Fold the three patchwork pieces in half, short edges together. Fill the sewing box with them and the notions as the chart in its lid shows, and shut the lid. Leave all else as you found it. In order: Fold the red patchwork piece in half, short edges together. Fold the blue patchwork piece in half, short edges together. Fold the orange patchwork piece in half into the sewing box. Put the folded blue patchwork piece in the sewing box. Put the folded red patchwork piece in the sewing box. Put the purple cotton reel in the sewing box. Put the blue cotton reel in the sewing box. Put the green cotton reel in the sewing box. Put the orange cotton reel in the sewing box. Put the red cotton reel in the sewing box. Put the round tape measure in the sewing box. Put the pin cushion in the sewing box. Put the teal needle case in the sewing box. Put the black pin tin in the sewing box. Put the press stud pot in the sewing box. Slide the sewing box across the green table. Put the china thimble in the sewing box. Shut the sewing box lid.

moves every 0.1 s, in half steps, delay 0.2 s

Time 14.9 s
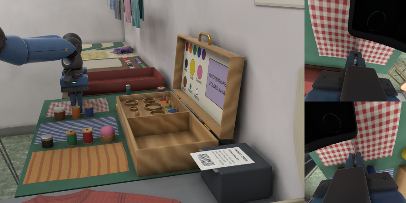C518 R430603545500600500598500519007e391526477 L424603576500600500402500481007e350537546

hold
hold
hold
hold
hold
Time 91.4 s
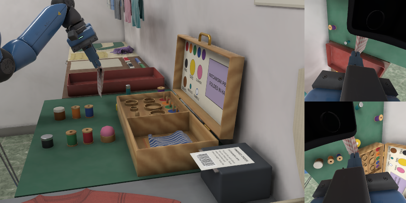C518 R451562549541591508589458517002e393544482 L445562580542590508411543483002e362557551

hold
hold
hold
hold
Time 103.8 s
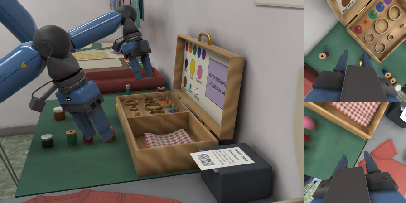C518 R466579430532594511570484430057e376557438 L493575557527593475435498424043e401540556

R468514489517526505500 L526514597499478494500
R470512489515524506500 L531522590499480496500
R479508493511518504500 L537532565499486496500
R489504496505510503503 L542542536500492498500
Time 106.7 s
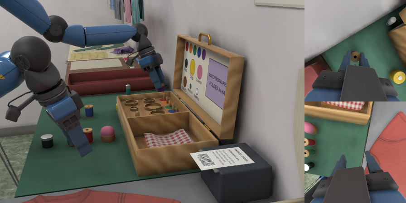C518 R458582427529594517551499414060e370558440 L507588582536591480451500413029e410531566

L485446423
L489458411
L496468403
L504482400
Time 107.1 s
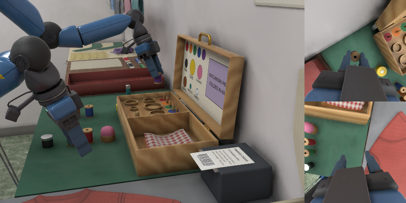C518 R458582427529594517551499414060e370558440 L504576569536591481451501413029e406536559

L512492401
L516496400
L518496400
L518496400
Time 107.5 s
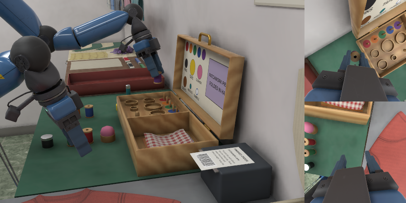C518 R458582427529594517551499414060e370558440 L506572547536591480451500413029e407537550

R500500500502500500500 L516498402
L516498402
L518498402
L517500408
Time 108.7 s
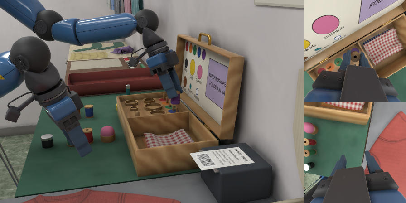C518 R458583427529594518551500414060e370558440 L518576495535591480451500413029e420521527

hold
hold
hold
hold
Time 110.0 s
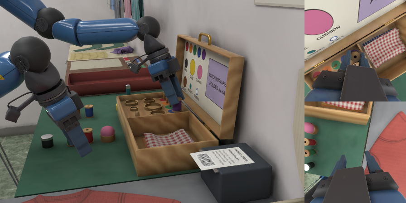C518 R458583427529594518551500414060e370558440 L518581495536591480451500413029e420521527

L500510500
L500508500
L500506500
hold
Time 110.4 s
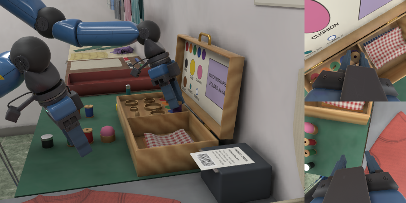C518 R458583427529594518551500414060e370558440 L518583495536591480451500413029e420521527

hold
L498500500500500500510
hold
L500500500
hold
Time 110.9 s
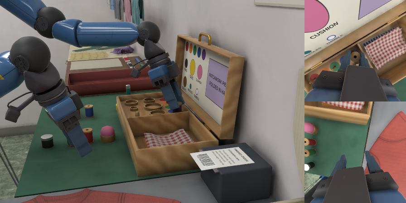C518 R458583427529594518551500414060e370558440 L518583495536591480451500413029e420521527

hold
hold
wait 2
L496478503
L491458506
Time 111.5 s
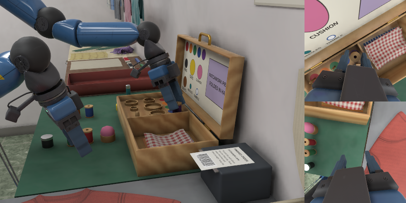C518 R458583427529594518551500414060e370558440 L518583495536591480451500413039e420521527

L474462514500498500500
L454476526500496500503
L434486541500494500500
L419492550500492500504
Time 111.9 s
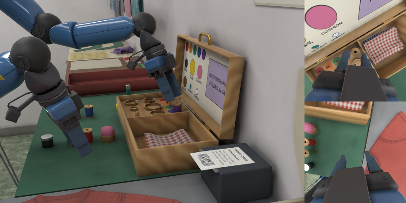C518 R458583427529594518551500414060e370558440 L512576498536591481452500412039e414529529

L412498553500492502500
L410500554500490502500
L411500551500488502500
L409500550500488502500
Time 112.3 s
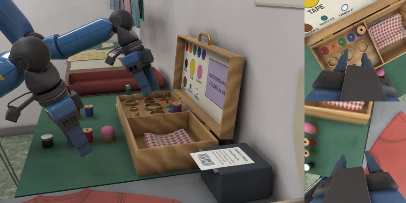C518 R458582427529594518551500414060e370558440 L494575510538591483458500409043e397544536

L409500550500488500500
L409502548500486500500
L406508544500484502500
L405514540500480502500
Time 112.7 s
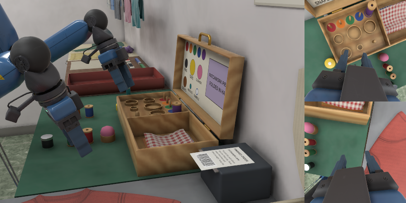C518 R458583427529594518551500414060e370558440 L474574520539591487467500405043e378553541

L405522538500478502500
L407528536500478500500
L414538533500476500500
L423546527500478502500
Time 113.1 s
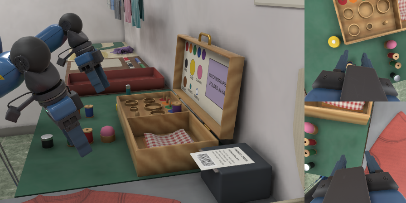C518 R458583427529594518551500414060e370558440 L453579529541591493483500402043e357557545

L454542516
L487536506500496500500
L502534502
L504534499
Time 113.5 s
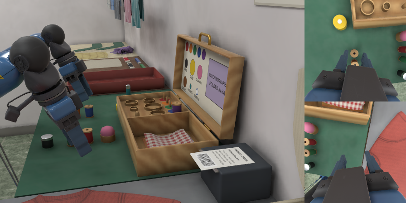C518 R458582427529594518551500414060e370558440 L443587533541591497493500400043e343557547

L504534499
L504530499
L502518500
L500506500
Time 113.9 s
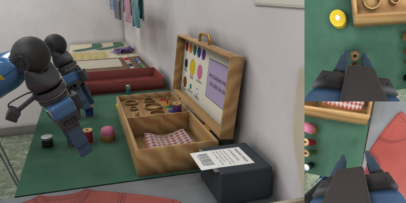C518 R458583427529594518551500414060e370558440 L444595532541591497493500400043e342557547

hold
hold
L500498500500500500460
L500498500500500500460
L500500500500500500460
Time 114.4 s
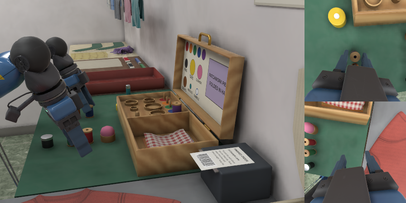C518 R458583427529594518551500414060e370558440 L444596532541591497493500400043e342557547

L500500500500500500464
hold
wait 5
L500480500
L500460500
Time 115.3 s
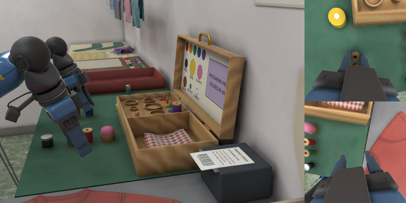C518 R458582427529594518551500414060e370558440 L444596532541591497493500400029e342557547

L500450500
L504448497500502500500
L523440490500506500500
L543434481500512500500
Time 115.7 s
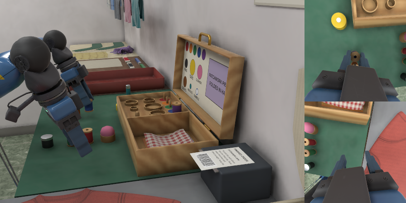C518 R458583427529594518551500414060e370558440 L444587532541591497493500400029e345557547

L564444473500518502500
L580458468500524502500
L587476463500526500500
L589488461500524498500
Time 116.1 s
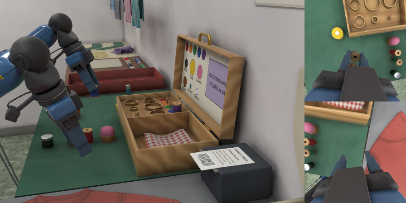C518 R458582427529594518551500414060e370558440 L455575528540592493482500402029e364556543

L588492459500524498500
L586494457500526498500
L588496457500526500500
L588496457500526500500
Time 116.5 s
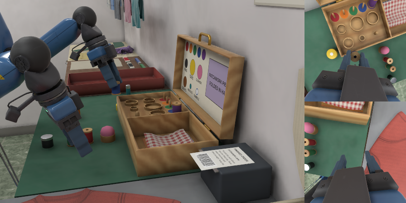C518 R458582427529594518551500414060e370558440 L474572519538591485463500407029e383551540

L588496459500526498500
L589498463500524498500
L582500470498522498500
L571504478498520498500
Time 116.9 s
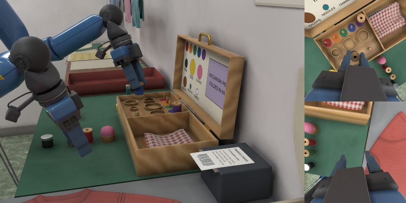C518 R458583427529594518551500414060e370558440 L494571510534592478446500416029e402540536

L560508484500516498500
L553512487500514498500
L543518493500510498500
L536520498500508500500
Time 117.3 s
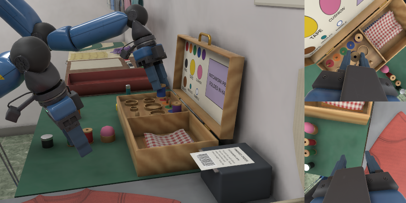C518 R458583427529594518551500414060e370558440 L509572505530591473434500425029e415529535

L520514501
L506504501
hold
R498498500
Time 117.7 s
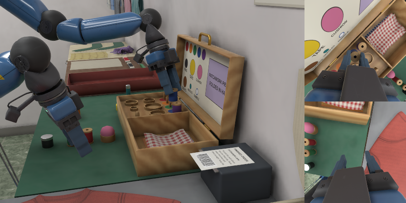C518 R458583427529594518551500414060e370558440 L516575505529591472431500428029e420523534

hold
hold
L500502500
L500502500
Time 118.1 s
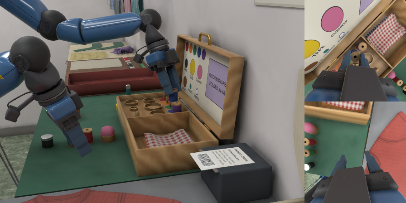C518 R458582427529594518551500414060e370558440 L516575505529591472431500428029e419523534

L500504500
L500506500
L500512500
L500516500
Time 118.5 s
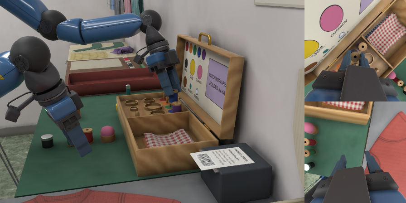C518 R458582427529594518551500414060e370558440 L516577505529591472431500428029e420523534

L500518500
L500516500
L500514500
L498512500
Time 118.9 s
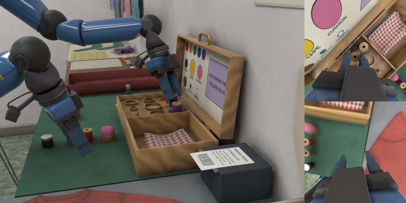C518 R458582427529594518551500414060e370558440 L516580505529591472431500428029e420523534

L500512500
L500510500
hold
L498502500
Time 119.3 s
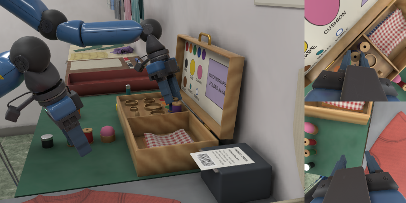C518 R458582427529594518551500414060e370558440 L516583505529591472431500428029e420523534

hold
hold
L500502500500502500510
hold
hold
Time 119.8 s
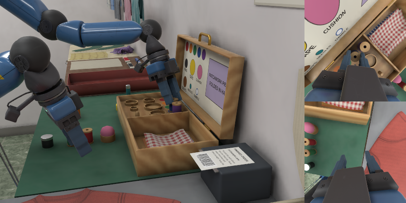C518 R458582427529594518551500414060e370558440 L516583505529591471430500428029e420523534

hold
hold
hold
hold
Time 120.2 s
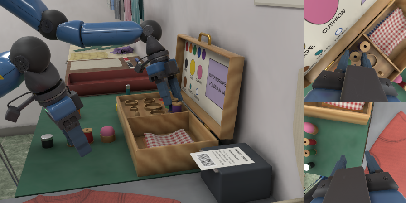C518 R458582427529594518551500414060e370558440 L516584505529591471430500428039e420523534

hold
L497478505
L489458506500498500500
L473462496500494500500
L454474481500488500503
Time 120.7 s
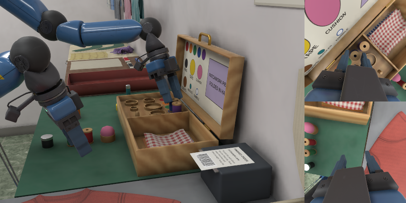C518 R458582427529594518551500414060e370558440 L515579505530591471431500428039e418525535

L436486466500476502500
L421492454500468502505
L413496452500466500500
L411498452500466500500
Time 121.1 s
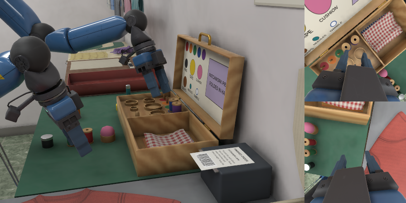C518 R458582427529594518551500414060e370558440 L502575499533591477443500418044e406536532

L411500454500468500500
L410502456500470500500
L406504461500474502500
L403506465500478502500
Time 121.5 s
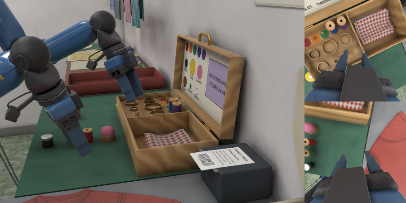C518 R458582427529594518551500414060e370558440 L482574489539591486465500406044e390546528

L404512469500480500500
L404518471500482500500
L404522471500482502500
L406524471500484502500
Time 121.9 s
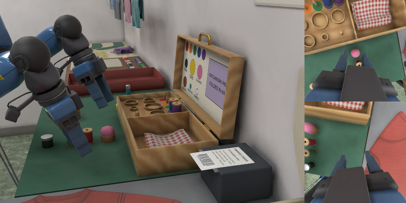C518 R458582427529594518551500414060e370558440 L461577482541591492480500402044e375552528

L413532474500486500500
L423540478500488500500
L455540487500492502500
L487534494
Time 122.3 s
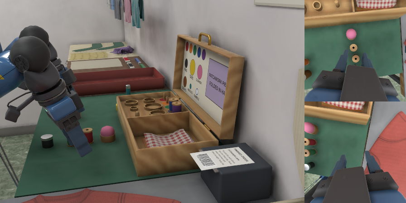C518 R458582427529594518551500414060e370558440 L442584476541591497492500400044e364555532

L502532498
L502532500
L504534501
L504532501
